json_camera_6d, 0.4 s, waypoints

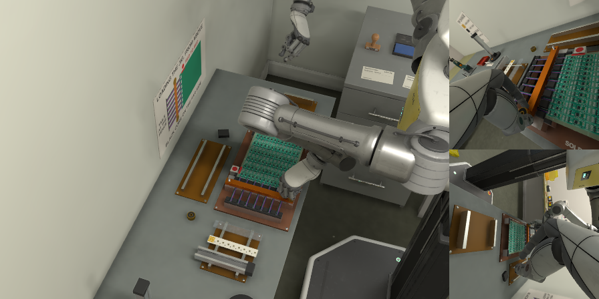R 208 -326 1903, -59 69 41, 43 70 -57, 3, tips 16 37 135, 17 65 136, 7 47 80, -11 43 71. L 202 137 1707, -2 63 77, 86 -38 33, 4, tips 16 -36 133, 19 -64 134, 7 -48 67, -11 -47 60. Base. Camera 1465, 1 -64 -77
{"right": {"position": [0.208, -0.326, 1.903], "rotation": [0.680, 0.161, 0.716, 0.432, 0.701, -0.568], "gripper": 0.003, "thumb": [0.016, 0.037, 0.135], "index": [0.017, 0.065, 0.136], "middle": [0.007, 0.047, 0.080], "ring": [-0.011, 0.043, 0.071]}, "left": {"position": [0.202, 0.137, 1.707], "rotation": [-0.506, -0.675, 0.537, 0.863, -0.380, 0.334], "gripper": 0.004, "thumb": [0.016, -0.036, 0.133], "index": [0.019, -0.064, 0.134], "middle": [0.007, -0.048, 0.067], "ring": [-0.011, -0.047, 0.060]}, "base": [0.000, 0.000, 0.000]}

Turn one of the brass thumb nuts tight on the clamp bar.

{"right": {"position": [0.209, -0.326, 1.901], "rotation": [0.679, 0.161, 0.716, 0.432, 0.702, -0.567], "gripper": 0.003, "thumb": [0.016, 0.037, 0.135], "index": [0.017, 0.065, 0.136], "middle": [0.006, 0.047, 0.079], "ring": [-0.011, 0.043, 0.070]}, "left": {"position": [0.206, 0.142, 1.702], "rotation": [-0.504, -0.671, 0.544, 0.864, -0.380, 0.332], "gripper": 0.000, "thumb": [0.016, -0.036, 0.133], "index": [0.019, -0.066, 0.134], "middle": [0.007, -0.048, 0.068], "ring": [-0.011, -0.046, 0.060]}, "base": [0.000, 0.000, 0.001]}
